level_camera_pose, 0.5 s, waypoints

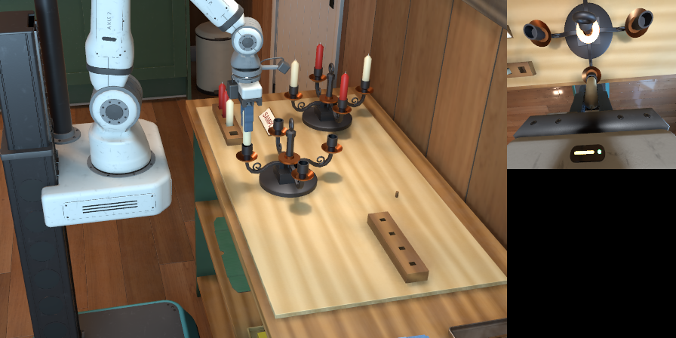R 5 805 1531, 2 100 1, 24 0 -97, 20. Base. Camera 998, 1 52 85, 100 -3 0
R501701633502600501524500403020 B500500500

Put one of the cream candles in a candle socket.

R501703633502600501524500403016
